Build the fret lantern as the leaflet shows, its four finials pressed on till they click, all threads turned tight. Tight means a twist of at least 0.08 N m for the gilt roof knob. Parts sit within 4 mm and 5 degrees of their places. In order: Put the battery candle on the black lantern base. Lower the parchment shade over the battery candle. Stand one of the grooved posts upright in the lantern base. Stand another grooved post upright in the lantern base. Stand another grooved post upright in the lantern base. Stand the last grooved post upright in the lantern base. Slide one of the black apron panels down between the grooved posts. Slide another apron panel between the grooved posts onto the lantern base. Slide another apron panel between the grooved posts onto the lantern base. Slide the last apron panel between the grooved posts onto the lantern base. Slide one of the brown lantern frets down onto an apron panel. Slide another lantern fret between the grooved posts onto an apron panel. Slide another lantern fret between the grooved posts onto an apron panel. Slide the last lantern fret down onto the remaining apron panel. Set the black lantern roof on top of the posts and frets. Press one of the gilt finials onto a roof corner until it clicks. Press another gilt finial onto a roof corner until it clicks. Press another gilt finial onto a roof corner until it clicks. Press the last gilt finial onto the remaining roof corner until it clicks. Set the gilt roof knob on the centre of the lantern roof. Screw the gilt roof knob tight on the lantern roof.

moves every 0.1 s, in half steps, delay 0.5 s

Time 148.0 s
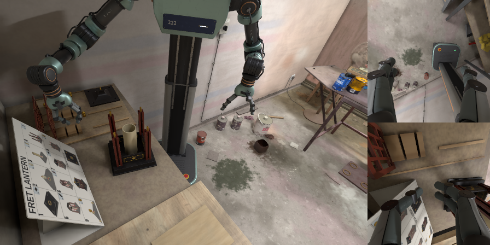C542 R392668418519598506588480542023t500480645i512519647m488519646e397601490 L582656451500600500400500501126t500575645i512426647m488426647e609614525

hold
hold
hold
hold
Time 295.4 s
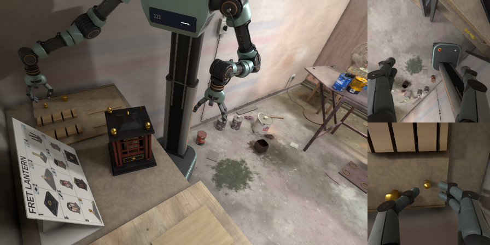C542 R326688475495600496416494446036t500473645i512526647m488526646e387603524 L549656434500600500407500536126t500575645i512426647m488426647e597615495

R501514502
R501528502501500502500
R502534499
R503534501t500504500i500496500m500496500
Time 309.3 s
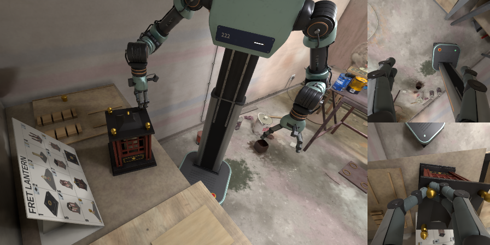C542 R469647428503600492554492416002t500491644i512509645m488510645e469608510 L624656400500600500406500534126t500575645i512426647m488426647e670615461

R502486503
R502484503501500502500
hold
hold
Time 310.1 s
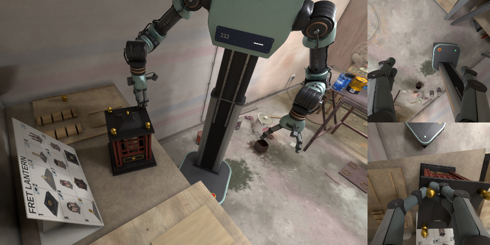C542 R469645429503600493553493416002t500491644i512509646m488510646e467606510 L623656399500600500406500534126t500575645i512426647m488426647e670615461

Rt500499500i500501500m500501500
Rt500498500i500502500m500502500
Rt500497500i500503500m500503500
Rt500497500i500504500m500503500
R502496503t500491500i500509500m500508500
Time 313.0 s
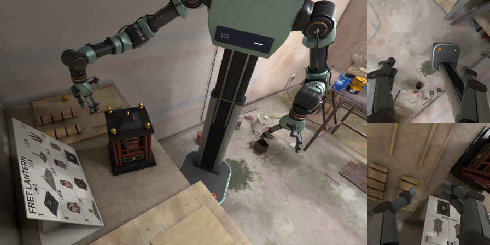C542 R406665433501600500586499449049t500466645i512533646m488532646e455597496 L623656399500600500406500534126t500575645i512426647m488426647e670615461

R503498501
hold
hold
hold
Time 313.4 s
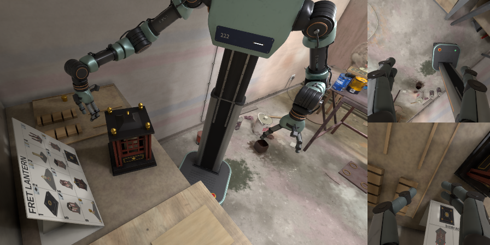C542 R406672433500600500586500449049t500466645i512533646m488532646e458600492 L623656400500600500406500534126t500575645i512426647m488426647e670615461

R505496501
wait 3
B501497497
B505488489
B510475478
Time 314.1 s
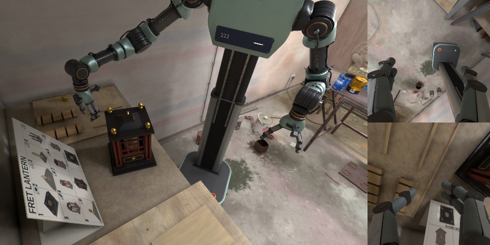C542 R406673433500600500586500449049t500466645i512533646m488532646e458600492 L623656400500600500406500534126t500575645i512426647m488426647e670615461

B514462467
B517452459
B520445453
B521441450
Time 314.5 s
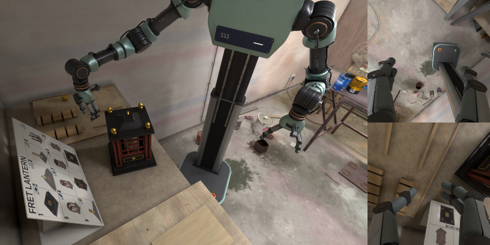C542 R406672434500600500586500449049t500466645i512533646m488532646e457600493 L622656399500600500406500535126t500575645i512426647m488426647e670615461

B520442450
B519446453
B517454458
B513464467
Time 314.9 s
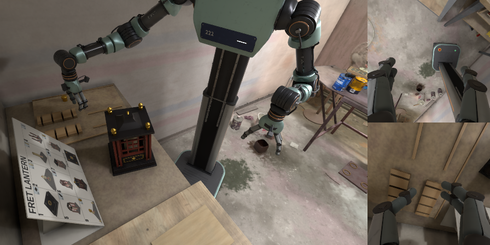C542 R383672452500600500580500440049t500466645i512533646m488532646e443600503 L595656395500600500410500544126t500575645i512426647m488426647e651615454

B509475478
B504488490
hold
hold
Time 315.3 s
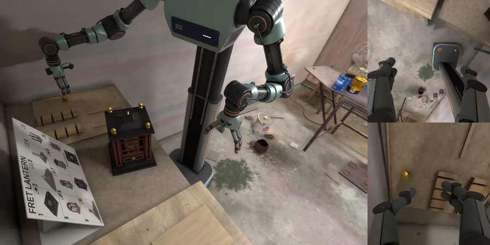C542 R353673482500600500571500429049t500466645i512533646m488532646e421600525 L555656395501600500418501557126t500575645i512426647m488426647e620615444

hold
hold
hold
hold
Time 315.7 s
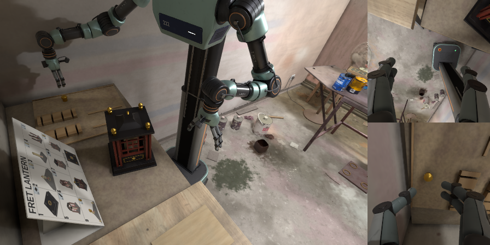C542 R343673495500600500566499425049t500466645i512533646m488532646e411600536 L540656397501600500421501561126t500575645i512426647m488426647e605614441

hold
hold
hold
R503512501
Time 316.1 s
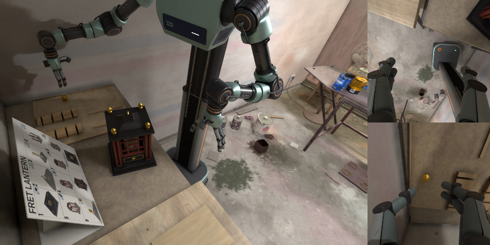C542 R346672494500600500567500425049t500466645i512533646m488532646e412600535 L542656396500600500421500561126t500575645i512426647m488426647e605615441

R499534503
R498552504
R496556505
R498548504
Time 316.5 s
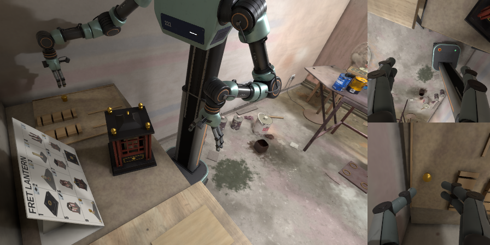C542 R344673494500600500567500425049t500466645i512533646m488532646e412600535 L541656397500600500421500561126t500575645i512426647m488426647e605615441

R499534503
R501514502
hold
R503498501
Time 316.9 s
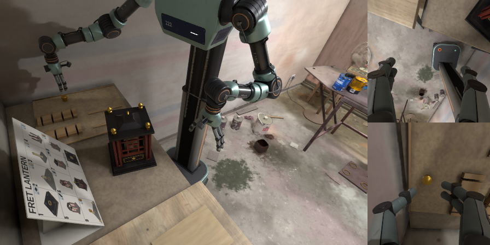C542 R344681495500600500566500425049t500466645i512533646m488532646e412602532 L541656397500600500421500561126t500575645i512426647m488426647e605615441

hold
hold
hold
hold
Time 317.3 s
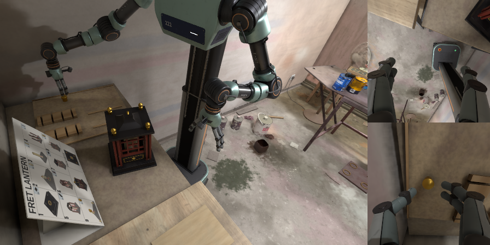C542 R343687495500600500567500425049t500466645i512533646m488532646e412603526 L541656397500600500421500561126t500575645i512426647m488426647e605615441

R499510503500498500500
R498524504
R499532503
R501530502t500503500i500497500m500496500
R501528502t500504500i500496500m500495500
R501524502
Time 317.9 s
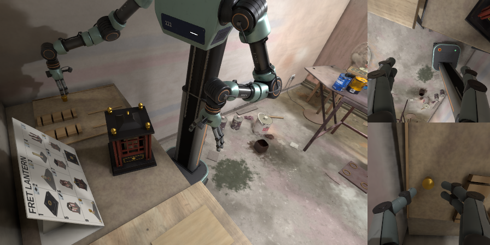C542 R344687495500600500567500425049t500466645i512533646m488532646e412604526 L541656397500600500421500561126t500575645i512426647m488426647e605615441

R503514501t500504500i500496500m500495500
Rt500504500i500496500m500495500
Ri500496500m500495500
Rt500504500i500496500m500495500
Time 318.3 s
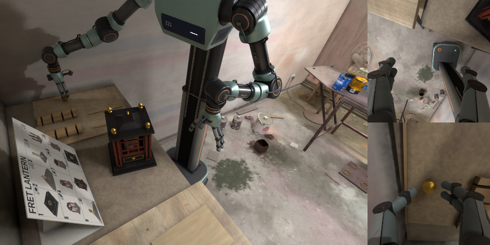C542 R343694495500600500567500426048t500467645i512532646m488532646e411603521 L541656397500600500421500561126t500575645i512426647m488426647e605615441

Rt500504500i500496500m500495500
Ri500496500m500495500
Rt500504500i500496500m500495500
Rt500504501i500496501m500495500
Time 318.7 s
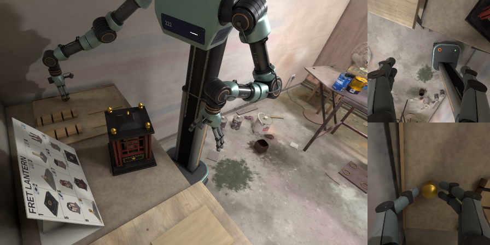C542 R343697495500600500567500426038t500472645i512528646m488526646e410602517 L541656397500600500421500561126t500575645i512426647m488426647e605615441

Rt500499501i500496501m500501500
R503498501t500498500i500496500m500501499
Rt500502499i500499499m500497499
Rt500508498i500498499m500494499
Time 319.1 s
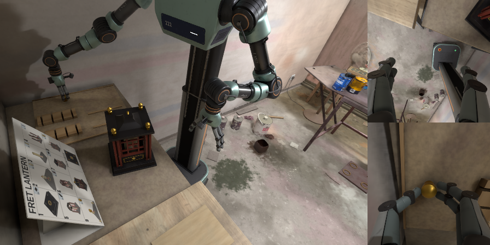C542 R343697496500600500567500426028t500476645i512523646m488520647e410603517 L541656397500600500421500561126t500575645i512426647m488426647e605615441

hold
Ri500497499m500495499
Rt500507498i500496499m500494498
R503494501
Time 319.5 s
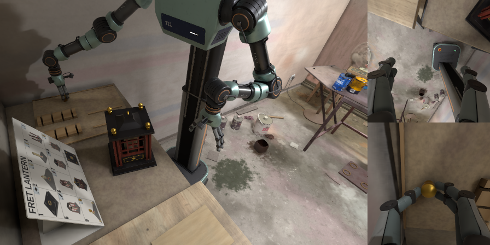C542 R343697496500600500567500426026t500476646i512519647m488519647e410602517 L541656397500600500421500561126t500575645i512426647m488426647e605615441

R503476501
R502454499
R504434495498492501500
R509416488498482501500
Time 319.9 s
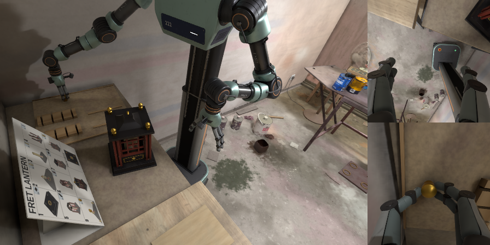C542 R343697496500600500567500426024t500478645i512519647m488518647e410602517 L541656397500600500421500561126t500575645i512426647m488426647e605615441

R513398474497470502500
R514386464495460503500t500508498i500495499m500493498
R515376459493452504500t500509497i500494498
R517378458494450501500m500492497
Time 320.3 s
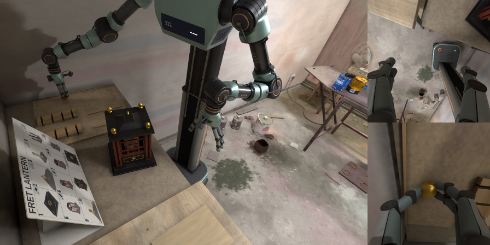C542 R343693495500600500567500426023t500478645i512519647m488518647e412603522 L541656396500600500421500561126t500575645i512426647m488426647e605615441

R517384458494452501500
R515394461494456501500
R514418471494466501500
R509440479497474502500
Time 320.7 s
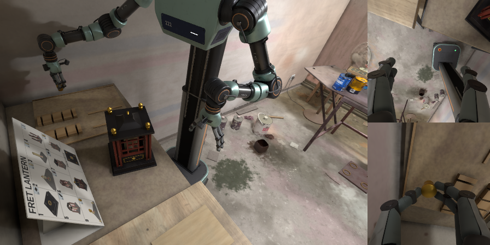C542 R345672490498600498581500441023t500478645i512519647m488518647e412601534 L541656397500600500421500561126t500575645i512426647m488426647e605615441

R506470490
R502488496500496500500
hold
hold
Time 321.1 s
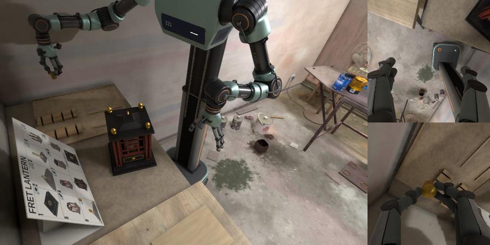C542 R348648481498600493596500472023t500479645i512519646m488518646e408595539 L541656397500600500421500561126t500575645i512426647m488426647e605615441

hold
hold
B499503503
B497511511
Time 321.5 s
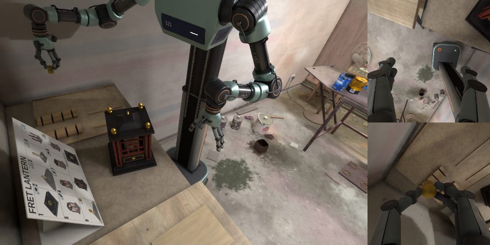C542 R349640478498600491599501484023t500479645i512519646m488518646e406593539 L541656397500600500421500561126t500575645i512426647m488426647e605615441

B494524523
B490537535
B486547545
B483555553
B482559557
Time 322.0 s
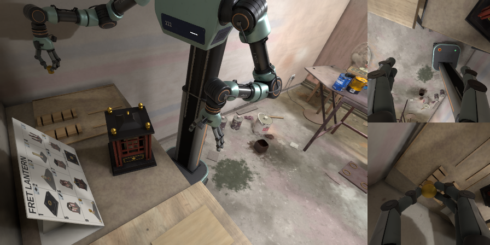C542 R349641478498600491599500484023t500479645i512519646m488518646e407593538 L542656397500600500421500561126t500575645i512426647m488426647e605615441

B481561559
B481561560
B483554554
B485549549
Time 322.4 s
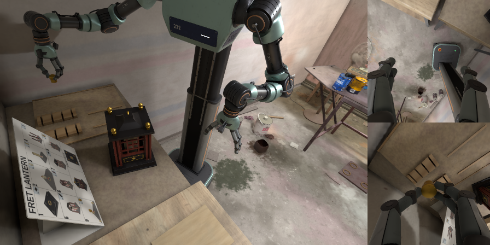C542 R364641456500600491600500494023t500479645i512519646m488518646e417593522 L563656393501600500415501553126t500575645i512426647m488426647e625614443

B487541540
B491530529
B495518518
hold
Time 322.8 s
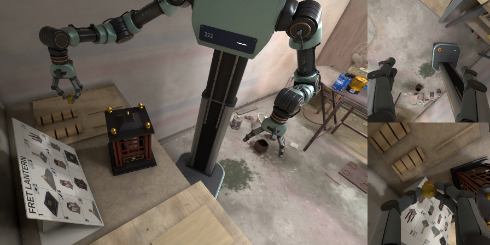C542 R400640420500600491599501511023t500479645i512519646m488518646e439593494 L608656393500600500407500538126t500575645i512426647m488426647e657614453

hold
R490504503499500498500
hold
hold
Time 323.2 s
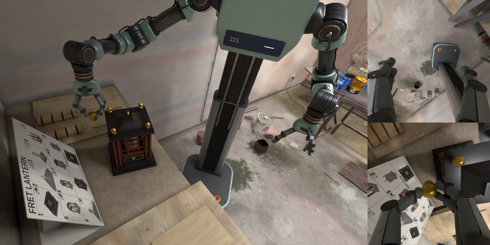C542 R430640398501600492597501524023t500479645i512519646m488518646e458593476 L638656397500600500403499526126t500575645i512426647m488426647e679615463

hold
hold
hold
hold
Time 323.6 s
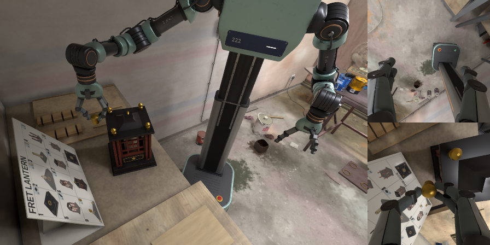C542 R430641397502600491597500525023t500479645i512519646m488518646e459593475 L639656398500600500403500525126t500575645i512426647m488426647e680615464

R513490506500488500500
R532478512503474501500
R552466518504460502500
R566458522505448504500
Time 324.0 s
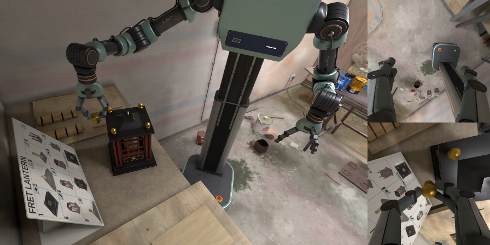C542 R431640397502600491597501525023t500479645i512519646m488518646e459593475 L640656398500600500403500525126t500575645i512426647m488426647e680614464

R580452526505436504500
R584454525506432503500
R574466524506438503500
R562478520505448501500
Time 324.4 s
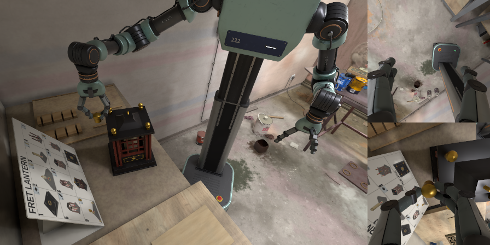C542 R433639398502600492594500533023t500479645i512519646m488518646e459592477 L639656398500600500403500525126t500575645i512426647m488426647e680615464

R543494514503464501500
R528506509503478501500
R515508505502490499500i500495499m500491497
hold
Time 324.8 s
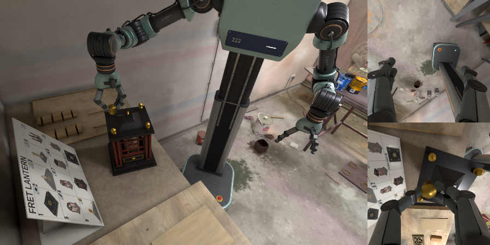C542 R449630403501600497571501570023t500479645i512519646m488518646e457589482 L640656398500600500403500525126t500575645i512426647m488426647e680615464

hold
hold
hold
R504498502499500498500
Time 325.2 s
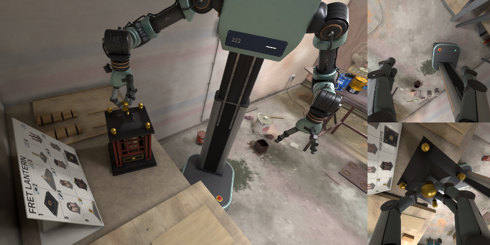C542 R459628406500600500548500588023t500479645i512519646m488518646e458591482 L640656398500600500403500525126t500575645i512426647m488426647e680615464

R505502504498500492500
R506504506497500490500
R503506505498500492500
R502506503
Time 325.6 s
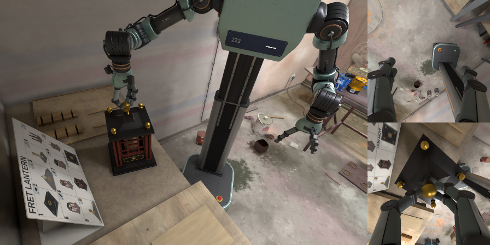C542 R459629406501600500547500588023t500479645i512519647m488518646e459592482 L640656398500600500403500525126t500575645i512426647m488426647e680615464

R501508502499500498500
R504508502
R504508502
R504508502
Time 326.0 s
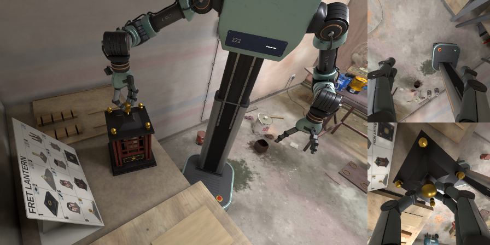C542 R460630406506600499547498588023t500479645i512519647m488518646e457589484 L640656398500600500403500525126t500575645i512426647m488426647e680615464

R501508502
R501504502
R501498502
hold
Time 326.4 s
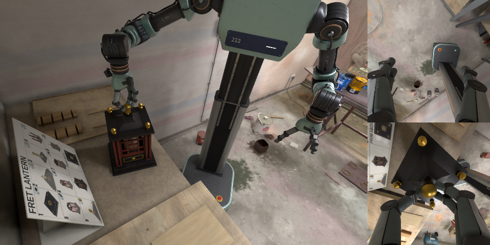C542 R460632406507600498547498588023t500479645i512519647m488518646e457589485 L640656398500600500403500525126t500575645i512426647m488426647e680615464

hold
hold
hold
hold
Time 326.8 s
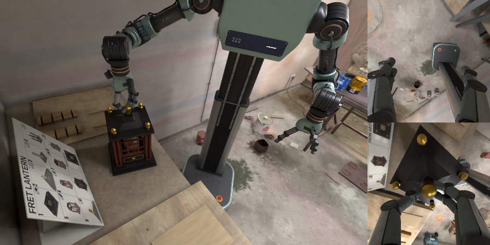C542 R460633406507600498547498588023t500479645i512519647m488518646e458590485 L640656398500600500403500525126t500575645i512426647m488426647e680615464

R502498503500524500500
R502498503500550500500t500512496i500491497m500487495
R500498504500576500500t500515495i500489496m500485494
R500498504500594500500
R503498505498606501500
R505498504498608501500
R504498502500610500500
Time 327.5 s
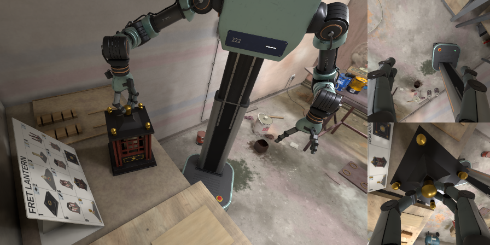C542 R460633406507600498552498585023t500479645i512519647m488518646e458590486 L640656398500600500403500525126t500575645i512426647m488426647e680615464

R504498502499610498500
R504498502499612498500
R504498502500612500500
R505498501500612500500
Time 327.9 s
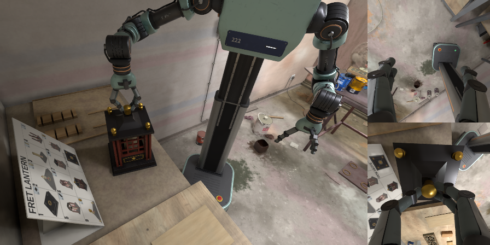C542 R460633407504600494593499536022t500479645i512518646m488517646e455586489 L640656398500600500403500525126t500575645i512426647m488426647e680615464

R505498501500614500500
R505498501500614500500
R503500501500612500500
R503500501498614501500
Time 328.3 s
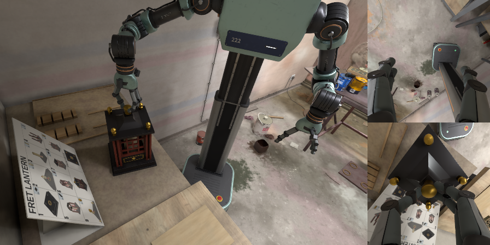C542 R460633407498600492590498456022t500479645i512518646m488517646e456586490 L640656398500600500403500525126t500575645i512426647m488426647e680615464

R503498501500614500500
R504498500500614500500
R502500499500612500500
R499500503498612501500
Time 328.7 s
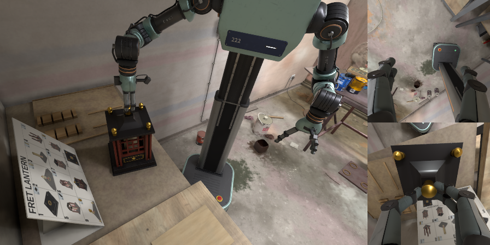C542 R460633407494600496529499404022t500479645i512518646m488517646e460593486 L640656398500600500403500525126t500575645i512426647m488426647e680615464

R499500503498612501500
R500500504498576501500
R502500503500530500500
R501500502500506500500
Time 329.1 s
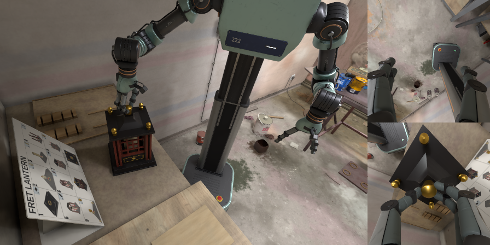C542 R461633406493600502448499415022t500479645i512518646m488517646e464599481 L640656398500600500403500525126t500575645i512426647m488426647e680615464

R501500502
hold
hold
Rt500513495i500491497m500488495
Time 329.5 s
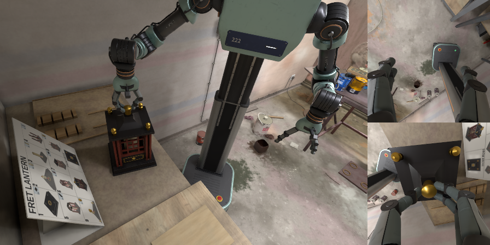C542 R460633407496600506405498470022t500479645i512518646m488517646e465600479 L640656398500600500403500525126t500575645i512426647m488426647e680615464

Rt500506498i500496499m500495498
Rt500499500i500501500m500501500
Rt500498500i500502500m500502500
Rt500497500i500503500m500503500
Rt500496500i500504500m500504500
Rt500495500i500505500m500507500
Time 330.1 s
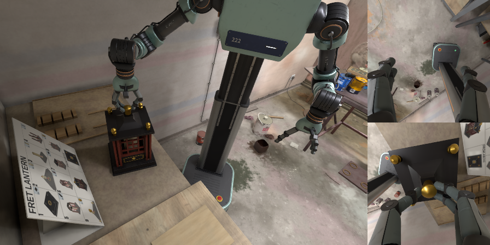C542 R460633407496600506404498473023t500478645i512519646m488518646e465600478 L640656398500600500403500525126t500575645i512426647m488426647e680615464

Rt500498500m500505500
Rt500499500
R501498502498482501500
R501498502497458499500
R502498503498428497500
R502498503498404497500
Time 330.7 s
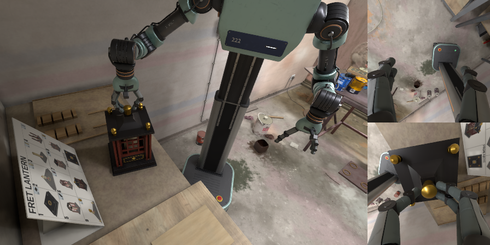C542 R460634407496600506404498473032t500474645i512523646m488522646e465600479 L640656398500600500403500525126t500575645i512426647m488426647e680615464

R500498504498392497500
R499498503498386497500
R499496503500388496500
R501498502500388496500
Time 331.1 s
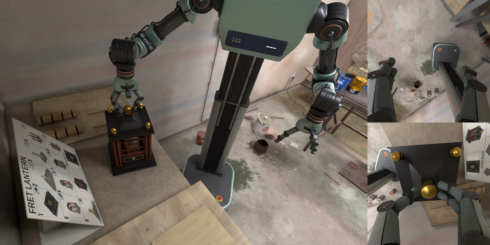C542 R460634407496600504409498459036t500473645i512526646m488525646e464599480 L640656398500600500403500525126t500575645i512426647m488426647e680615464

R501498502501390497500
R499498503502386499500
R501498502502386499500
R500498500502388499500
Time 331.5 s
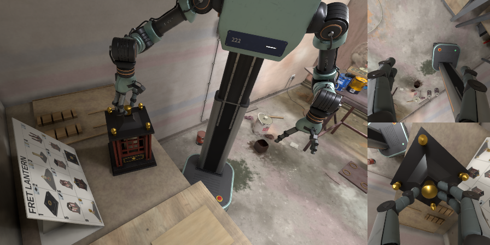C542 R460634407497600500462499407036t500473645i512526646m488525646e461596483 L640656398500600500403500525126t500575645i512426647m488426647e680615464

R500498500500386500500
R501498502500386500500
R501498502500388500500
R501496502500388500500
